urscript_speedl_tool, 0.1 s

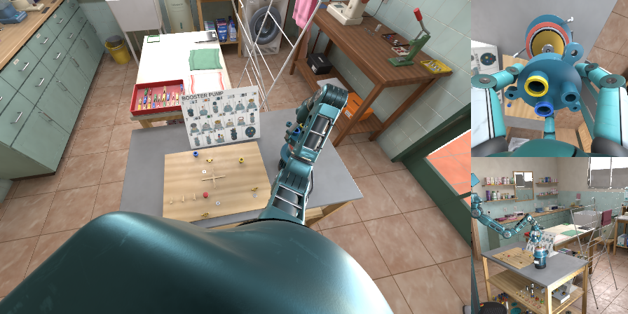R 257 553 460, -1 100 -1, -7 -1 -100, 92, tips 0 -55 152, 47 27 152, -47 27 152. Base. Head 34 57. Camera 866, 0 84 54, 100 0 0

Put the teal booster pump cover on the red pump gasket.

speedl(in_tool([0.089, -0.063, 0.027, -0.01, -0.01, 0.34]), a=5)
rq_move(122)
set_thumb([0.000, 0.000, 0.000])
set_index([0.000, 0.000, 0.000])
set_middle([0.000, 0.000, 0.000])
set_base([0.000, 0.000, 0.00])
set_head([0.00, 0.00])
